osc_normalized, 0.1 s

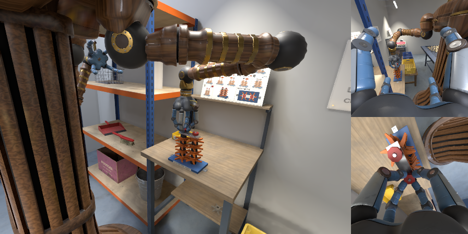R 464 -167 195, 0 0 -100, -35 94 0, 25, tips 0 -22 178, 23 0 178, -1 23 178, -22 0 177. L 300 303 550, -6 -100 4, -74 7 67, 195, tips 0 110 179, 110 0 179, 0 -110 179, -110 0 179. Base. Camera -200 -653 495, 74 61 -28, 65 -76 4

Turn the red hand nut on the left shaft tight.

[-0.001, 0.006, 0.000, 0.000, 0.000, -0.282, 0.89, 0.000, 0.000, 0.000, 0.000, 0.000, 0.000, 0.000, 0.000, 0.000, 0.000, 0.000, 0.000, 0.000, 0.000, 0.000, 0.000, 0.000, 0.000, -1.00, 0.000, 0.000, 0.000, 0.000, 0.000, 0.000, 0.000, 0.000, 0.000, 0.000, 0.000, 0.000, 0.000, 0.000, 0.000]
